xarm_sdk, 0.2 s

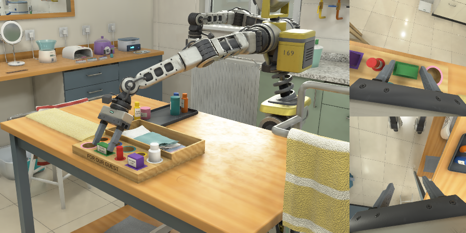R 429 25 183, 0 1 -100, -31 95 1, 75. L 245 868 56, 7 56 -83, 99 -13 0, 66. Base. Camera -644 1752 553, 54 -78 -31, -82 -57 1
right.set_servo_cartesian([429.0, 24.9, 182.6, 179.7, 0.1, -162.2])
right.set_gripper_position(579)
left.set_servo_cartesian([244.6, 868.4, 56.2, -179.7, -34.4, 82.3])
left.set_gripper_position(507)
base.move(0.0, 0.0, 0.0)

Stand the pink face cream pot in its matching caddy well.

right.set_servo_cartesian([428.9, 24.8, 182.7, 179.7, 0.1, -162.2])
left.set_servo_cartesian([243.1, 861.4, 73.7, -179.9, -34.4, 82.4])
